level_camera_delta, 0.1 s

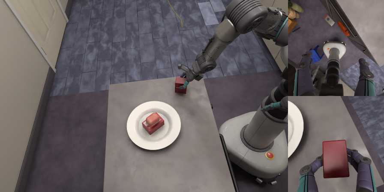R 79 729 568, -49 87 12, 24 0 97, 30, tips 0 -21 96, 8 20 97, -8 20 97. L 326 564 289, 0 100 0, -75 0 67, 83, tips 0 50 96, 8 -49 97, -8 -49 97. Camera 1524, -9 81 58, 99 11 0

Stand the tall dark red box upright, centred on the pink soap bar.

R499476498500494500485t500512496i500491498m500490497 L500500500
